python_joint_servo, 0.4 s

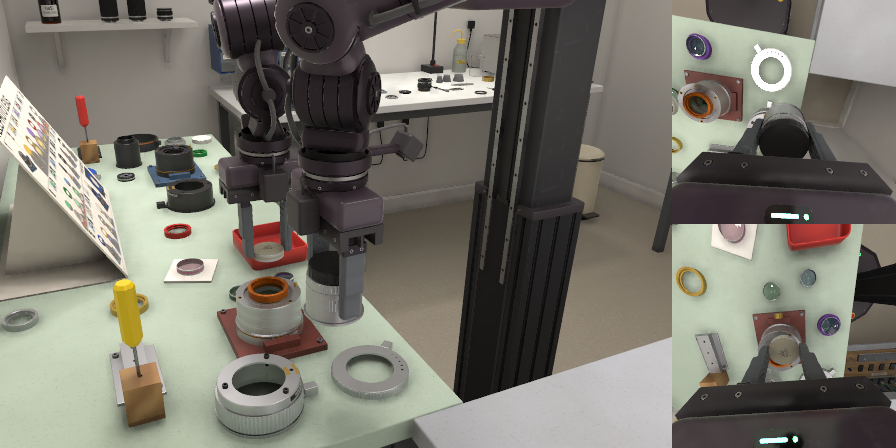R joints 77 -4 -113 77 -66 -9 82, 396 74 123, 1 0 -100, -100 0 -1, 42. L joints 67 63 -94 109 -70 -18 137, 389 277 157, 0 0 -100, -6 100 0, 58. Torso joints 917. Base. Camera 611 774 471, -38 -84 -40, -91 41 1
right.servo_j([1.349, -0.062, -1.965, 1.352, -1.153, -0.149, 1.427])
right.gripper.move(0.042)
left.servo_j([1.174, 1.099, -1.633, 1.908, -1.226, -0.308, 2.392])
left.gripper.move(0.058)
torso.move(0.917)
base.move(0.000, 0.000, 0.000)

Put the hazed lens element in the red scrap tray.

right.servo_j([1.385, 0.256, -2.019, 1.720, -1.106, -0.255, 1.429])
right.gripper.move(0.034)
left.servo_j([1.174, 1.100, -1.633, 1.909, -1.225, -0.308, 2.391])
left.gripper.move(0.040)
